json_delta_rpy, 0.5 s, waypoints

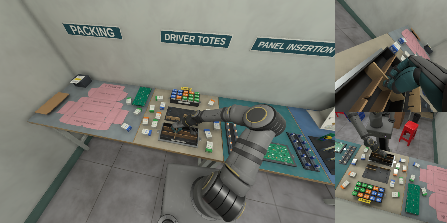R 408 157 43, 0 5 -100, 5 100 5, 0, tips 14 33 104, 17 43 105, 6 42 105. Base. Camera 15 167 752, 62 7 -78, 12 -99 0

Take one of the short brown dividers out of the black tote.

{"arm": {"position": {"x": 0.4, "y": -0.1, "z": -6.0}, "rotation": {"roll": 2.2, "pitch": -0.3, "yaw": 0.0}, "thumb": {"thumb_x": 2.2, "thumb_y": 25.5, "thumb_z": -13.1}, "index": {"index_x": -0.9, "index_y": -15.7, "index_z": -8.5}, "middle": {"middle_x": -1.2, "middle_y": -9.2, "middle_z": -5.1}}}
